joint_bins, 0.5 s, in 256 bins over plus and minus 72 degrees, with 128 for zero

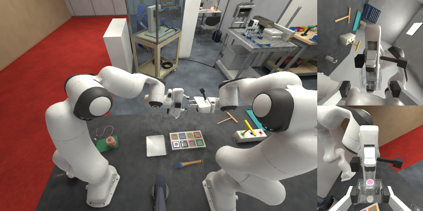R joints -43 2 39 145 84 89 -121, 480 -184 1109, 0 100 -5, 90 -2 -43, 39. L joints 18 19 24 121 117 58 -33, 480 -155 1109, -1 -100 -5, 43 -5 90, 70. Camera -82 4 1730, 65 4 -76, 6 -100 0

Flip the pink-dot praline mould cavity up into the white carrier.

128 130 128 128 130 130 127 95 128 129 128 128 132 131 125 99
